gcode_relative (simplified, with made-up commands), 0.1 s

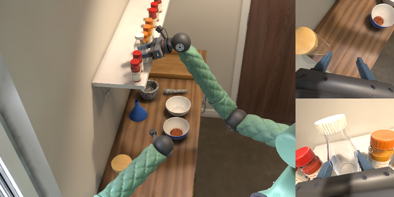R 951 63 578, 67 68 -31, 71 -70 0, 60. L 654 202 213, 46 -8 -88, -40 -91 -12, 70. Camera -203 731 1511, 63 -38 -68, -57 -82 -7

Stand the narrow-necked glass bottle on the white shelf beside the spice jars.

T1 G91 G1 X-0.1 Y0.2 Z-0.6 A0.0 B-0.2 C0.0 S72.2
T2 G91 G1 X0.0 Y-0.1 Z0.0
